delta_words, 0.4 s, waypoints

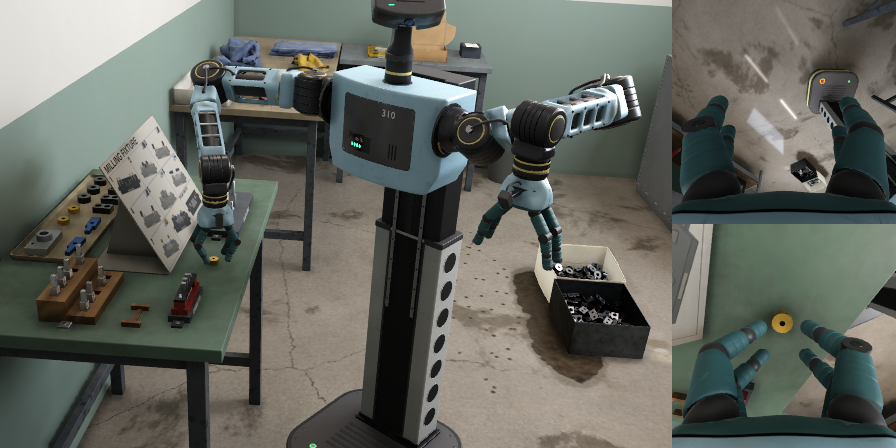R -249 829 1611, 0 100 0, 93 0 36, 34, tips 19 -25 131, 19 25 131, -19 26 131, -19 -26 131. L 344 549 1148, 0 100 0, -76 0 64, 112, tips 19 66 131, 19 -66 131, -19 -66 131, -19 66 131. Base. Camera 867, 2 41 91, 100 -5 0

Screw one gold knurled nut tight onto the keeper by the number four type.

R left 1 down 18 near 3 close 1t500500500i500500500m500500500r500501500 L right 0
